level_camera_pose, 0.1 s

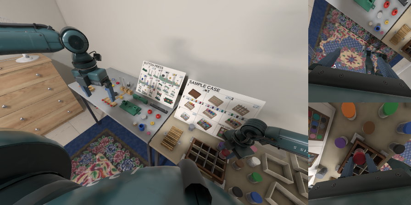R 358 532 207, -1 100 0, 16 0 -99, 34. L -230 278 341, 0 100 0, 96 0 -28, 110. Base. Head 16 43. Camera 1406, 0 68 73, 100 0 0
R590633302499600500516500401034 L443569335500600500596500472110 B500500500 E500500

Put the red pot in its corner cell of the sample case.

R590633302499600500516500401000
